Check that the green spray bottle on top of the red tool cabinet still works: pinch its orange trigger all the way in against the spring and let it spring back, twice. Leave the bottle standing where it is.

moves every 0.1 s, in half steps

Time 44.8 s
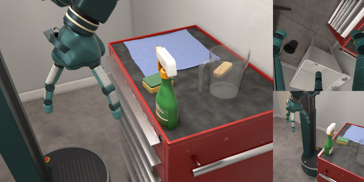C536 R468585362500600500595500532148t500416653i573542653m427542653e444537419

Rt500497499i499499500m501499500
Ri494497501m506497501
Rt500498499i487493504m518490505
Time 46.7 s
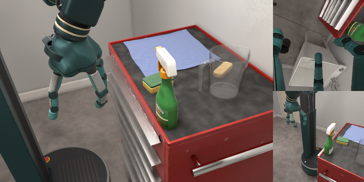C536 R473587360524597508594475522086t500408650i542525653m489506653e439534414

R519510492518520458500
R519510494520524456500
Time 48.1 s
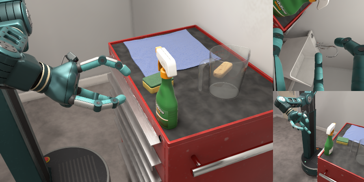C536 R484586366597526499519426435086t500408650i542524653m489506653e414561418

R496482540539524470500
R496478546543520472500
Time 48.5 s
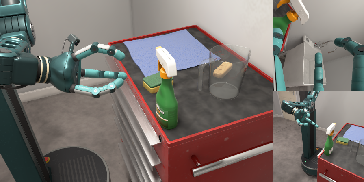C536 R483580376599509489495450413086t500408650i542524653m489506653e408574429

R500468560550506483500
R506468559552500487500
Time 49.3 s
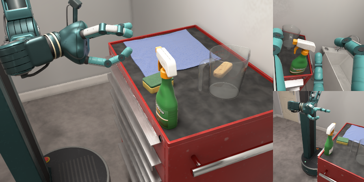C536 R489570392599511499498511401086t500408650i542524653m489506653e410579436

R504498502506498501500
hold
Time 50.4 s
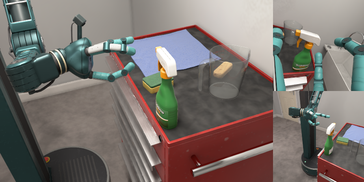C536 R489582392599511499498512401086t500408650i542524653m489506653e410590436

R500540500e500540500
R500540502e500540500
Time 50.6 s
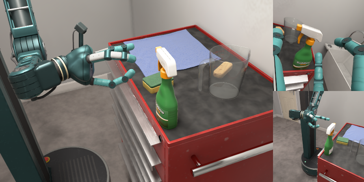C536 R489587392599511499498512401086t500408650i542524653m489506653e410594437

R500536502e500540500
R500528500e500538498
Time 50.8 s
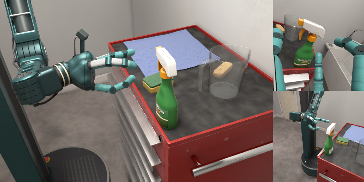C536 R489591392599511499498512401086t500408650i542524653m489506653e410599437

Re500524496
hold
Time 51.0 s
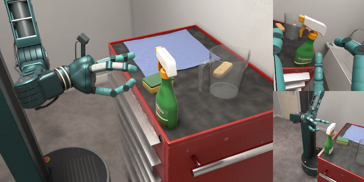C536 R489593392599511499498512401086t500408650i542524653m489506653e410602436

hold
hold
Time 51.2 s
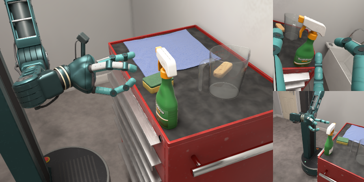C536 R489593392599511499498512401086t500408650i542524653m489506653e410602436

hold
R514506497500496500500
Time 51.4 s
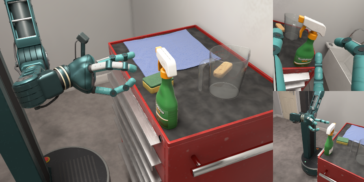C536 R489593392599511499498512401086t500408650i542524653m489506653e410602436

R533514493500492500500
R549518489500488500500
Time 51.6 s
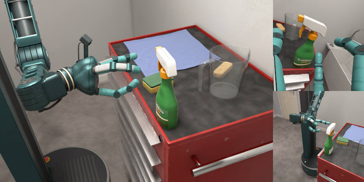C536 R492594392599510502501512401086t500408650i542524653m489506653e412600434

R557520490498486500500
R561518494498484500500
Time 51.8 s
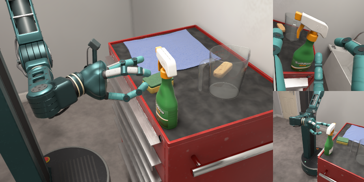C536 R499596391599510508507511401086t500408650i542524653m489506653e417595429

R560514500500486500500
R552508505500492502500
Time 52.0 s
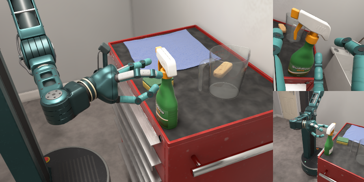C536 R505598391599509514513511401086t500408650i542524653m489506653e422588425

R541506508
R527504509
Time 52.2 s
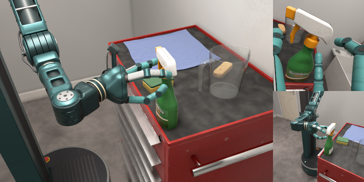C536 R510598391598510515514511402086t500408650i542524653m489506653e425585423

R515502510
R506500505500500500500
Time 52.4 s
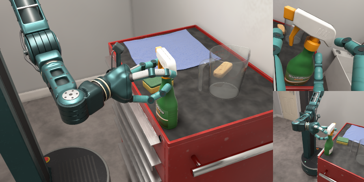C536 R512599393598510515513511401086t500408650i542524653m489506653e426585424

R502500502
hold
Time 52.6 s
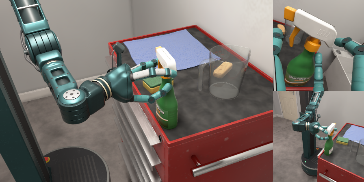C536 R512599393598510515514511402086t500408650i542524653m489506653e426585424

hold
Rt500507501
R500500500t500512504
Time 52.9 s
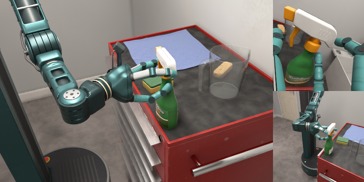C536 R512599393598510515514511402085t500410651i542524653m489506653e426585424

Rt500530509
Rt500530507
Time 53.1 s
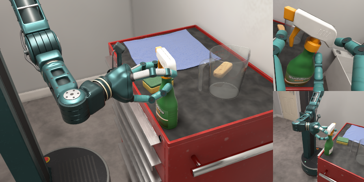C536 R512599393598510515514511402077t500422655i542524653m489506653e426585424

Rt500530504
Rt500531501i498499499
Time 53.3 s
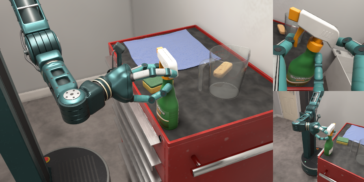C536 R512599393598510515514511402068t500436658i543525653m489506653e426585424

Rt500531500i497498499m501499500
Rt500531497i495497498m502499499
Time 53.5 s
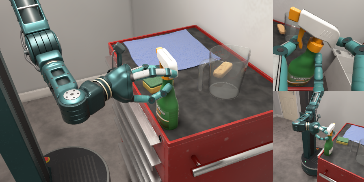C536 R512599393598510515514511401060t500448659i543525653m489506653e426585424

Rt500531495i494496498
Rt500531495i492495499m504498499
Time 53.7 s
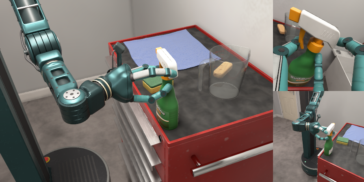C536 R512599393598510515514510401060t500449659i544525652m488507653e426585424

Rt500531494i490495499
hold
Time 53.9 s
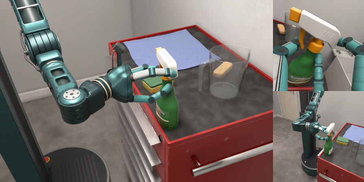C536 R512599393598511515514510401059t500450659i544525652m489507653e426585424

Rt500492499i497498501m501499500
Rt500473496i496498501m502499499
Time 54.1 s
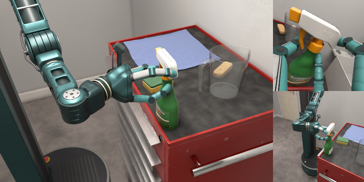C536 R512599393598511515514510401060t500449658i543525652m489507653e426585424

Ri494497501m503498498
Rt500474493i493496501
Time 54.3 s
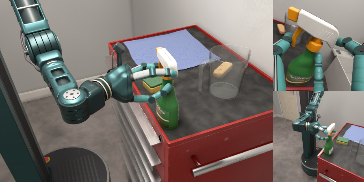C536 R512599393598510515514510401072t500427656i541524653m490506652e426585424

Rt500475490i496498500m501499499
Rt500483493i499499499m499500500
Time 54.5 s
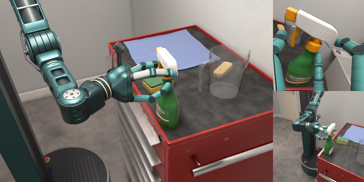C536 R512599393598510515514511401079t500412651i540523654m491505651e426585424

Rt500497498i501501498m499501501
Rt500506502i503502497
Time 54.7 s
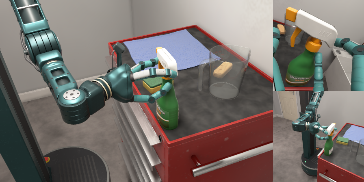C536 R512599393598510515514511402085t500405648i540523653m491505652e426585424

Rt500506503i504502497
Ri504502498
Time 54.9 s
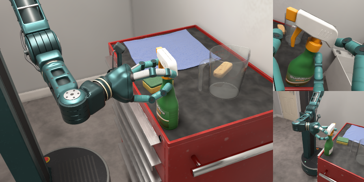C536 R512599393598510515514511402083t500410650i542524651m490506652e426585424

Ri501501501
Ri499499502
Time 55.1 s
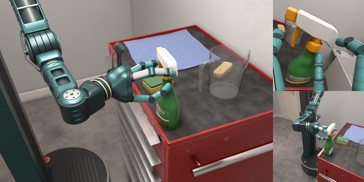C536 R512599393598510515514511402084t500411651i544525651m490506652e426585424

hold
Rt500512502
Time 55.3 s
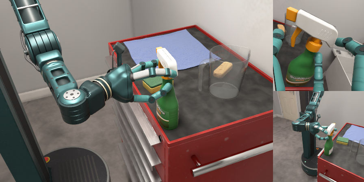C536 R512599393598510515514511402083t500412651i543525652m490506652e426585424

Rt500523506
Rt500530506
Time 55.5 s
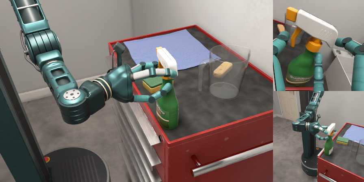C536 R512599393598510515514511402072t500427655i542524652m490506652e426585424

Rt500530503
Rt500530501
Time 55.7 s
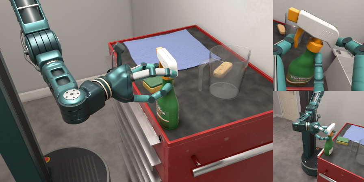C536 R512599393598510515514511402064t500441656i543525652m489506653e426585424

Rt500530499i498499501
Rt500530497i497498501
